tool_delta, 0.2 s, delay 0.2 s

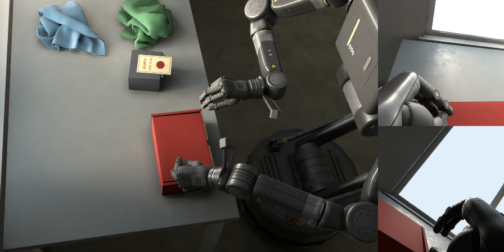R 143 1183 807, -74 66 -13, -65 -75 -12, 21, tips 15 30 123, 23 65 125, 6 68 125, -10 40 64, -21 39 58. L 61 1172 598, -24 68 69, 94 0 34, 0, tips 15 -44 120, 25 -49 125, 4 -48 125, -10 -42 60, -21 -40 54. Base. Camera 2057, 6 85 52, 100 -7 0

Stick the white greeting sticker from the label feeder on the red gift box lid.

R396505523498489511507t500495501i501503500m500500501r500500502l500500501 L500500500500500500501t499510503i500497501m501497502r500501506l501501505 B500500500
